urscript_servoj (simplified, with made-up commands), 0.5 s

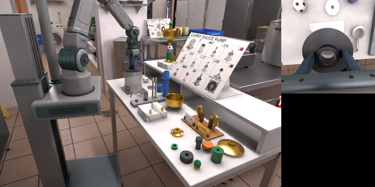R joints -63 25 -27 118 17 41 12, 386 282 170, 0 0 -100, 23 -97 0, 66. Torso joints 495. Base. Camera 212 -935 527, 17 90 -41, 98 -18 0
servoj([-1.0983, 0.4319, -0.4648, 2.0654, 0.2993, 0.7075, 0.2109])
rq_move(101)
set_torso([0.495])
set_base([0.000, 0.000, 0.0000])

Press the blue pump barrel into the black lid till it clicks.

servoj([-1.1099, 0.4027, -0.4774, 2.0527, 0.2732, 0.7469, 0.2294])
set_base([0.000, 0.000, 0.0005])
